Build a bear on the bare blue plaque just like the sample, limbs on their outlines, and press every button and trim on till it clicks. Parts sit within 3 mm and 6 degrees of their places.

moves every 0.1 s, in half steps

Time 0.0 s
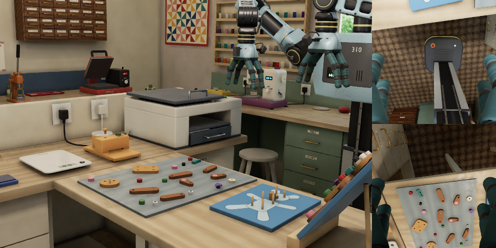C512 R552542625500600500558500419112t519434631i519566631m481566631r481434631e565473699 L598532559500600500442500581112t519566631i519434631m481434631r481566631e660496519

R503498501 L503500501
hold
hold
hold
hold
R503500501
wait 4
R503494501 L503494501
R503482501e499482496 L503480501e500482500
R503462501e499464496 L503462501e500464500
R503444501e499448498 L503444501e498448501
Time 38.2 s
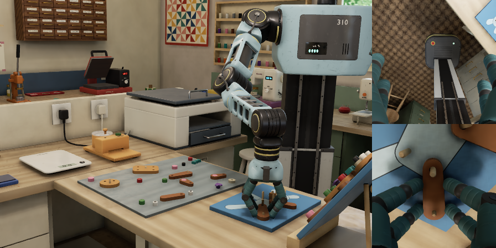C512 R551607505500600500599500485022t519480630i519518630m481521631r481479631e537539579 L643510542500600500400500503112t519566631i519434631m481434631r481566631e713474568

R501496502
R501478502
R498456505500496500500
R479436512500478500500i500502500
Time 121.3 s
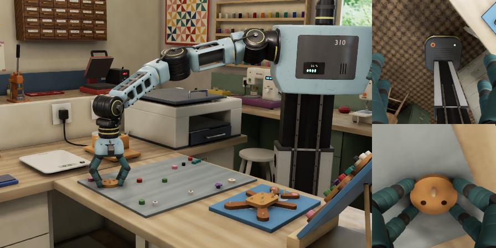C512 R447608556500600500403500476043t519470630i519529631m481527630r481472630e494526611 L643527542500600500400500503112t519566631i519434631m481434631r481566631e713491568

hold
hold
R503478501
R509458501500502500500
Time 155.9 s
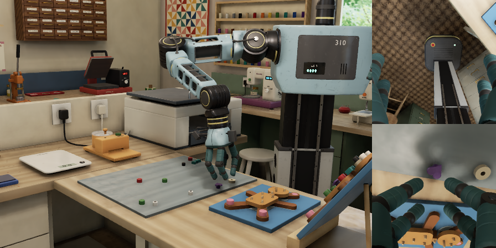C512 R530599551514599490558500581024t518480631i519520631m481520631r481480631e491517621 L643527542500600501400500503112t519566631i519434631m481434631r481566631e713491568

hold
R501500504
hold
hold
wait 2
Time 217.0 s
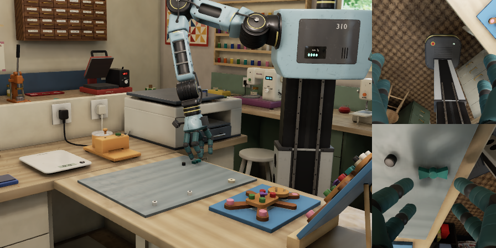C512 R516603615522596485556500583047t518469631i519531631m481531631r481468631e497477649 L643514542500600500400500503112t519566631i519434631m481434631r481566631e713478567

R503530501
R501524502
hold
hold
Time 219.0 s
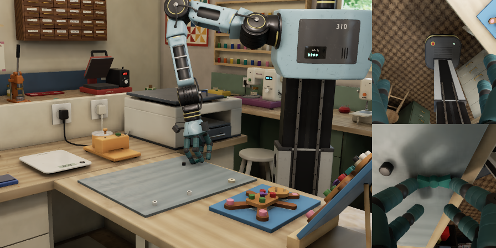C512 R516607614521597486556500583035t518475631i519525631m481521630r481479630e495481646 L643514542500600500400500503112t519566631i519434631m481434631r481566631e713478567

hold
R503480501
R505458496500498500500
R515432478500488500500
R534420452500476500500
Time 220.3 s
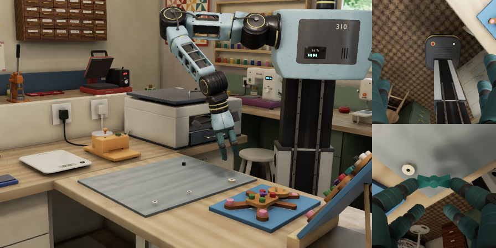C512 R538591576526597503491499600034t518475631i519525631m481520630r481480630e490497629 L643514542500600500400500503112t519566631i519434631m481434631r481566631e713478568

R592500359497428499500i500494499m500499500r500501500
R592500359497428499500t500505499i500493498m500498499r500502499e550612348
R591502362497430499500i500491498m500497499r500503499
R587504369498432501500t500506499i500490498m500496499r500504499
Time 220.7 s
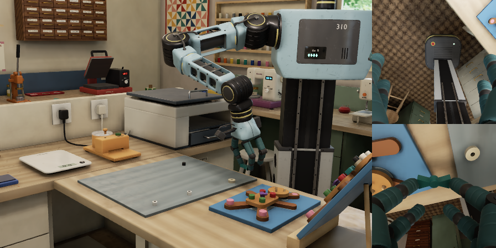C512 R552591553523596513454500589034t518475631i519525631m481519630r481481630e496516606 L643514542500600500400500503112t519566631i519434631m481434631r481566631e713478568

R576508386498442501500t500507499m500496499r500504499
R566512404498452501500i500490497
R547516430496468501500
R532518453496480501500i500489497
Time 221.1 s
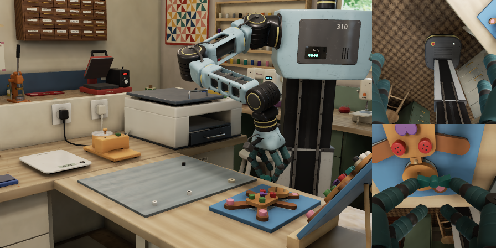C512 R562593536519596519430499572033t518476631i519525631m481516629r481484629e509524587 L643514542500600500400500503112t519566631i519434631m481434631r481566631e713478568

R517514475
R507508489498496501500
Rt500505498i500491498m500501500r500499500
Rt500503499i500495499m500505501r500495501
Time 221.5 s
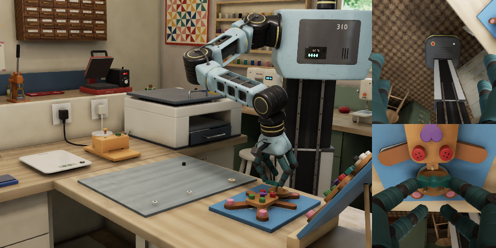C512 R564595533517597519427500568033t518475631i519525631m481515629r481484629e512525584 L643514542500600500400500503112t519566631i519434631m481434631r481566631e713478568

Rt500502499i500496499m500506501r500494501
hold
R501500502
R500504500
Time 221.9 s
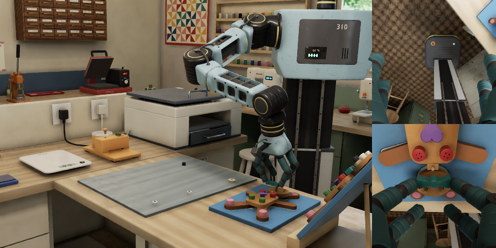C512 R564595533517597519427500568035t518475631i519526631m481521630r481479630e512525584 L643514542500600500400500503112t519566631i519434631m481434631r481566631e713478568

R499508498
R499510498
R499512498
R499512498
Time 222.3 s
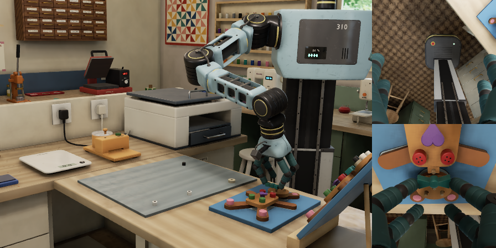C512 R564597532518597519427500568035t518475631i519526631m481521630r481479630e513526584 L643514542500600500400500503112t519566631i519434631m481434631r481566631e713478568

R500512500
R500510500
R501510502
R501508502
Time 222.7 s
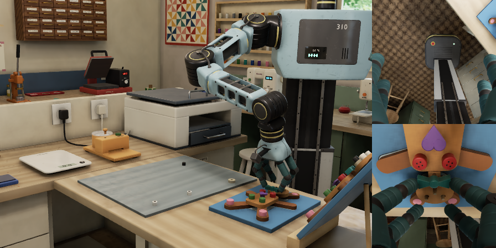C512 R564598532518597519427500569035t518475631i519526631m481521630r481479630e513526583 L643514542500600500400500503112t519566631i519434631m481434631r481566631e713478568

R501508502
R501508502
R501508502
hold
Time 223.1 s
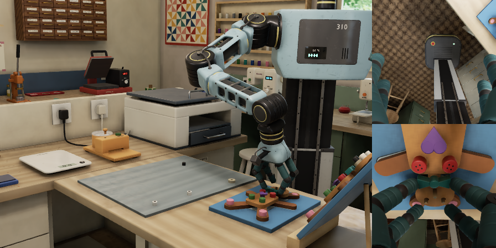C512 R564600532517597519427500568035t518475631i519526631m481521630r481479630e514527583 L643514542500600500400500503112t519566631i519434631m481434631r481566631e713478568

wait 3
Rt500501500i500498500
Rt500499500i500499500
Rt500498500i500502500m500502500r500498500
Rt500497500i500504500m500504500r500496500
Rt500497500i500503500
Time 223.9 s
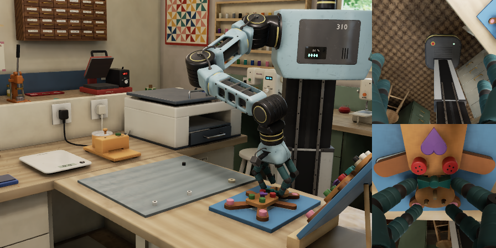C512 R564600532517597519427500568040t518472631i519528631m481523630r481477630e514527583 L643514542500600500400500503112t519566631i519434631m481434631r481566631e713478568

Rt500499500m500504500r500496500
Rt500499500m500504501r500496501
Rm500504501
R501492504r500497501
R501480504m500502501
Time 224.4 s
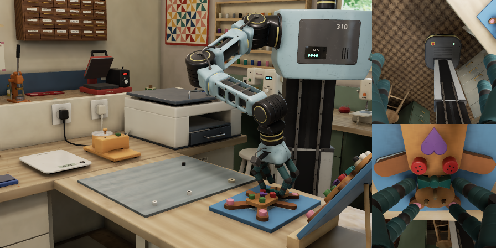C512 R564600532517597519427500568042t518471631i519529631m481528630r481472631e514527583 L643514542500600500400500503112t519566631i519434631m481434631r481566631e713478568

R501474502
R501478502
hold
hold
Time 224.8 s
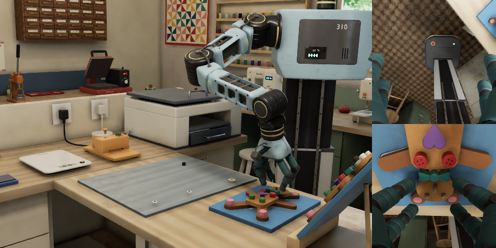C512 R564597532517597519427500568042t518471631i519529631m481529631r481471631e513526584 L643514542500600500400500503112t519566631i519434631m481434631r481566631e713478568

hold
hold
R483490500498502501500t500504500i500495500m500495500r500504500
R463480498496506501500
R427476492493512505500t500504500i500495500m500495500r500504500
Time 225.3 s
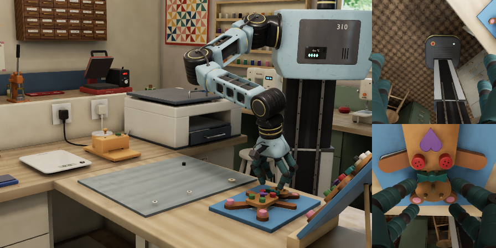C512 R562596531517597518428500569036t518474631i519526631m481526631r481474631e512525584 L643514542500600500400500503112t519566631i519434631m481434631r481566631e713478568

R394478489492518507500t500504500i500495500m500495500r500504500
R365484484491522510500t500504500i500495500m500495500r500504500
R347490480491526512500t500504500r500504500
R338494479489528512500t500501500r500501500
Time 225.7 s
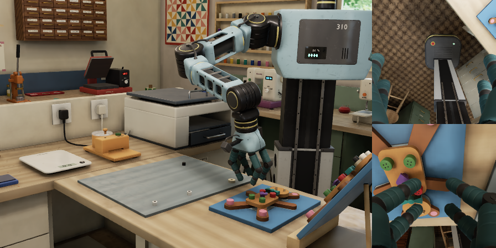C512 R543593529515598512436500577027t518478631i519521631m481521631r481478631e505521591 L643514542500600500400500503112t519566631i519434631m481434631r481566631e713478568

R335496478490530514500t500504499i500493498m500493498r500507499
R336498480490530514500t500501500i500498499m500497499r500502500
R336500480491530516500t500504499i500493498m500493498r500506498
R338504481491528516500t500500501i500499500m500499500r500501500
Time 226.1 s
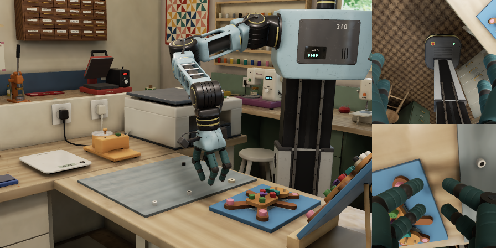C512 R517593525510599505449501586020t518481630i519517630m481516630r481482630e501518596 L643514542500600500400500503112t519566631i519434631m481434631r481566631e713478568

R343510482493528515500i500503501m500503501r500499501
R362520483492524513500
R389530486494518513500
R423536491497512510500
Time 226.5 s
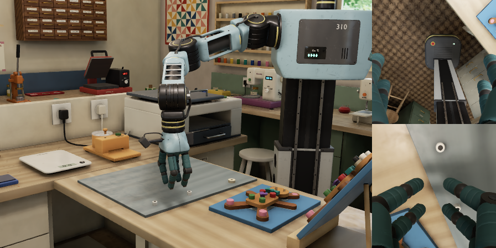C512 R493596523503600501462501592022t518481631i519519631m481518631r481481631e501518595 L643514542500600500400500503112t519566631i519434631m481434631r481566631e713478568

R451534494
R476524498
R492512501499502503500
R499504503
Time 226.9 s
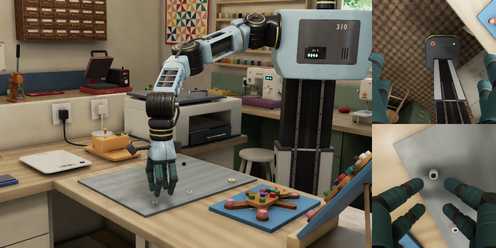C512 R487600522501600500464500593023t518481631i519519631m481519631r481481631e503520592 L643514542500600500400500503112t519566631i519434631m481434631r481566631e713478568

hold
hold
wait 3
R505498502
hold
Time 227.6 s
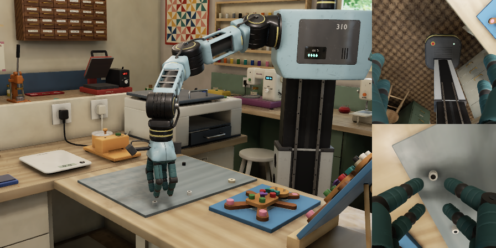C512 R487601522501600500465500594023t518481631i519519631m481519631r481481631e503520592 L643514542500600500400500503112t519566631i519434631m481434631r481566631e713478568

hold
hold
R504506501
R504516501
R505528502
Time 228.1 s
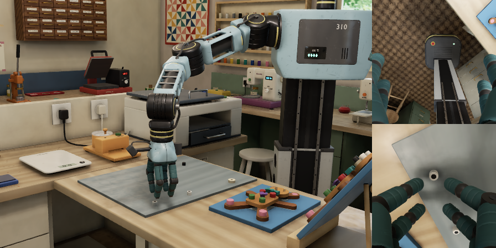C512 R487602522501600500465500594023t518481631i519519631m481519631r481481631e504521592 L643514542500600500400500503112t519566631i519434631m481434631r481566631e713478568

R503532503499500503500
R503528503
R503522501
hold
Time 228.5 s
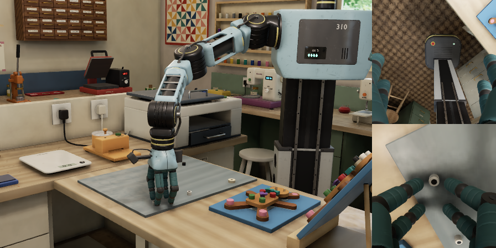C512 R487607521500600500465500593023t518481631i519519631m481519631r481481631e506523591 L643514542500600500400500503112t519566631i519434631m481434631r481566631e713478568

hold
R503500503
hold
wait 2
Rt500505500i500496500m500496500r500505500
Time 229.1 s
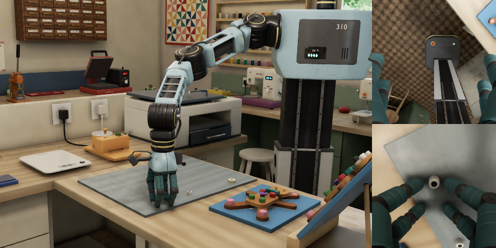C512 R487608521500600500465500594023t518481631i519519631m481519631r481481631e506523591 L643514542500600500400500503112t519566631i519434631m481434631r481566631e713478568

hold
R503500501t500505500i500496500m500495500r500505500
Rt500505500i500496500m500495500r500505500
Rt500505500i500496500m500496500r500505500
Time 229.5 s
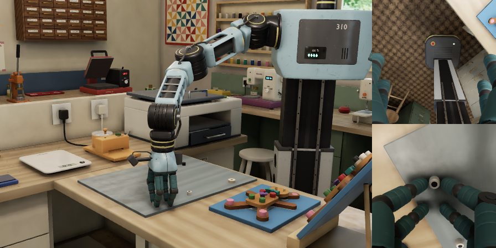C512 R487608521500600500465500594013t518486631i519515631m481514631r481486631e506523590 L643514542500600500400500503112t519566631i519434631m481434631r481566631e713478568

Rt500505500i500496500m500495500r500505500
R501498504t500501500i500501500m500495500r500506500
Rr500506500
Rm500495501r500506500
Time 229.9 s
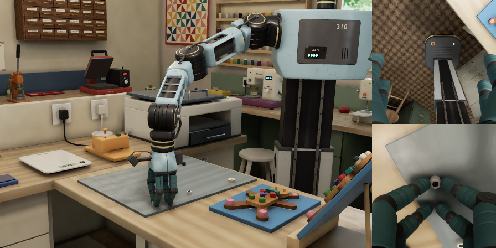C512 R487608521500600500465500594011t518489632i519515631m481509631r481491631e506523590 L643514542500600500400500503112t519566631i519434631m481434631r481566631e713478568

Rm500495500
Rt500503499i500496499m500498499r500504498
Rt500507498i500491497m500493496r500509496
Rt500509496i500487495m500490494r500512493
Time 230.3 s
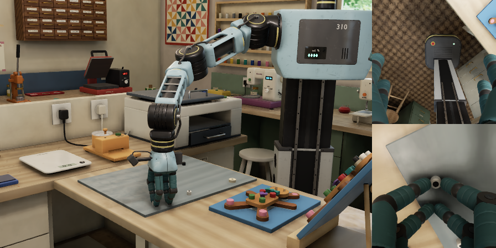C512 R487608521500600500465500594009t518490631i519515631m481507631r481494631e506523590 L643514542500600500400500503112t519566631i519434631m481434631r481566631e713478568

hold
Rr500511495
hold
hold
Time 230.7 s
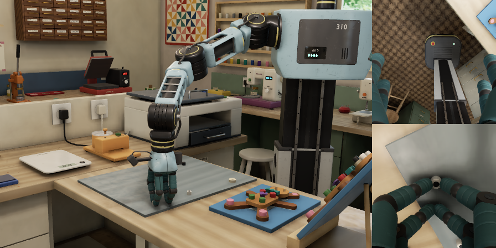C512 R487608521500600500465500594007t518491630i519514631m481506630r481495631e506523590 L643514542500600500400500503112t519566631i519434631m481434631r481566631e713478568

Rt500507498
hold
hold
R503480503
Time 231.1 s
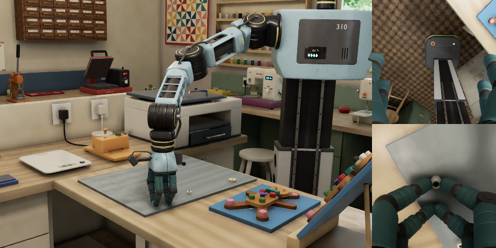C512 R487608521500600500465500594007t518491631i519514631m481506630r481495631e506523590 L643514542500600500400500503112t519566631i519434631m481434631r481566631e713478568

R508458504
R526434508
R551420512
R590424519500502500500
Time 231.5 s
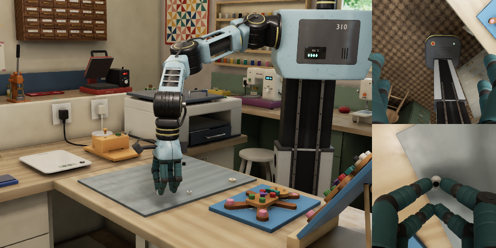C512 R492598522499600499465500594007t518491631i519514631m481506630r481495631e502519594 L643514542500600500400500503112t519566631i519434631m481434631r481566631e713478568

R621440523
R644460527502504499500e486482515
R655476530e497494503
R659488530501504497500e506502492
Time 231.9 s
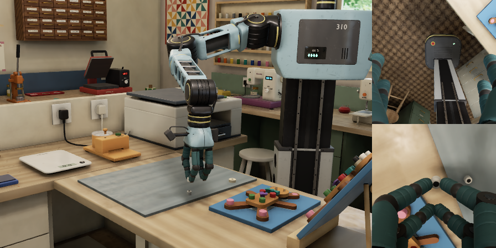C512 R513592525499600499466500594007t518491631i519514631m481506630r481495631e499516598 L643514542500600500400500503112t519566631i519434631m481434631r481566631e713478568

R662494531501504497500e513510483
R662498531
R662500531502504499500
R661502530
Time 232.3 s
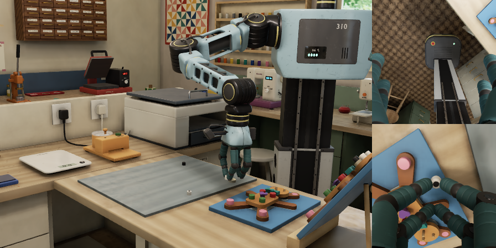C512 R538592530499600500468500595007t518491631i519514631m481506630r481495631e501518595 L643514542500600500400500503112t519566631i519434631m481434631r481566631e713478568

R659502530499504498500
R655504530499504498500
R646506529499504498500
R628510526
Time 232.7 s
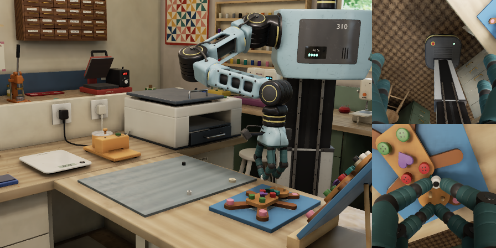C512 R563593533499600500470500595007t518491631i519514631m481506630r481495631e508523588 L643514542500600500400500503112t519566631i519434631m481434631r481566631e713478568

R610512522
R581516518500502500500
R555516512
R531512508
